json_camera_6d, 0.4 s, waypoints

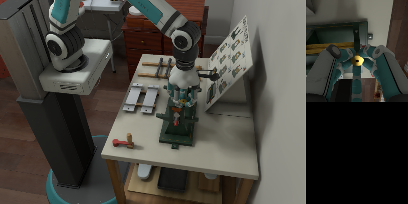R 108 -4 956, 5 74 67, -93 27 -24, 21, tips 0 -18 147, 18 -5 146, 11 16 146, -11 15 147, -17 -6 147. Base. Camera 835, -5 -74 -67
{"arm": {"position": [0.108, -0.004, 0.956], "rotation": [0.356, 0.612, -0.706, -0.933, 0.270, -0.237], "gripper": 0.021, "thumb": [0.000, -0.018, 0.147], "index": [0.018, -0.005, 0.146], "middle": [0.011, 0.016, 0.146], "ring": [-0.011, 0.015, 0.147], "little": [-0.017, -0.006, 0.147]}, "base": [0.000, 0.000, 0.000]}

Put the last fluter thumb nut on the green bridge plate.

{"arm": {"position": [0.109, -0.004, 0.955], "rotation": [-0.257, 0.650, -0.716, -0.966, -0.140, 0.219], "gripper": 0.023, "thumb": [0.000, -0.019, 0.146], "index": [0.018, -0.006, 0.146], "middle": [0.011, 0.016, 0.146], "ring": [-0.012, 0.015, 0.147], "little": [-0.017, -0.006, 0.147]}, "base": [0.000, 0.000, 0.000]}
